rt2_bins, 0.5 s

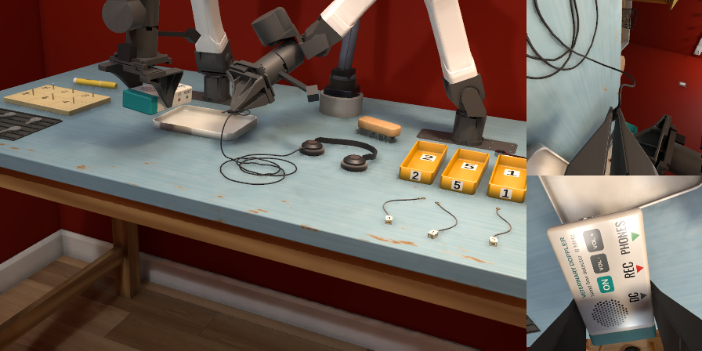R 395 -250 871, 3 -7 -100, 9 99 -7, 70. L 377 -80 870, 81 -39 -43, 38 -20 90, 6. Camera 1386 439 1210, -84 -38 -38, -43 90 3

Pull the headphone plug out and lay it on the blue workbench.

0 109 124 124 128 129 84 52 129 123 123 121 172 139 255
